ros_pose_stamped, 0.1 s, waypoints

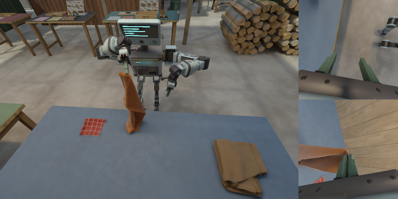R 681 -36 1280, 85 17 -49, 50 1 87, 3. L 488 221 953, 9 -22 -97, -100 1 -9, 61. Base. Camera 1328 167 1736, -69 -8 -72, -8 100 -4
right_pose: {position: {x: 0.6805, y: -0.0365, z: 1.2798}, orientation: {x: 0.577, y: 0.642, z: 0.404, w: 0.302}}
right_gripper: {position: 0.0034}
left_pose: {position: {x: 0.4879, y: 0.2207, z: 0.9528}, orientation: {x: 0.695, y: -0.709, z: 0.110, w: 0.044}}
left_gripper: {position: 0.0611}
base: {forward: 0.0000, left: 0.0000, turn_left: 0.000}

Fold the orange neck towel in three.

right_pose: {position: {x: 0.6803, y: -0.0361, z: 1.2797}, orientation: {x: 0.581, y: 0.642, z: 0.401, w: 0.300}}
right_gripper: {position: 0.0057}
left_pose: {position: {x: 0.4881, y: 0.2208, z: 0.9524}, orientation: {x: 0.696, y: -0.709, z: 0.109, w: 0.044}}
base: {forward: 0.0006, left: -0.0003, turn_left: 0.000}
